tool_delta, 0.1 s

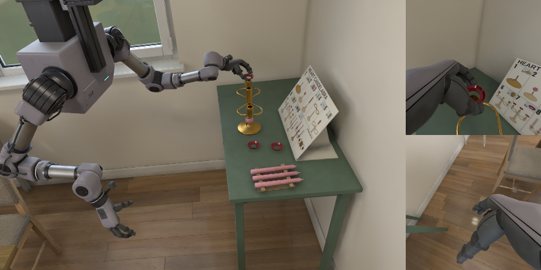R -376 963 737, 48 75 45, 5 48 -87, 96, tips 15 -12 123, 26 105 124, 5 106 125, -16 106 122, -40 102 103. L 154 784 1454, 65 73 -21, -40 9 -91, 49, tips 16 -14 124, 23 -74 125, 5 -82 126, -12 -42 56, -28 -40 51. Base. Camera 1033, -6 62 78, 99 10 0

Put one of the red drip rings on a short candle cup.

R500500500t500500500i500500500r500500500 L499501501501500501485t500492499i500499500m500508499r500500500l500500500 B500500500
